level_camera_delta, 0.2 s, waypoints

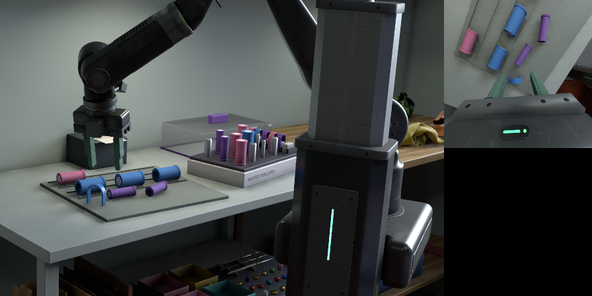R -228 415 1534, 6 98 20, 96 -1 -27, 52. Base. Camera 514, 1 23 97, 100 -6 0

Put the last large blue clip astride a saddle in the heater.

R484520482500505501500 B500500500
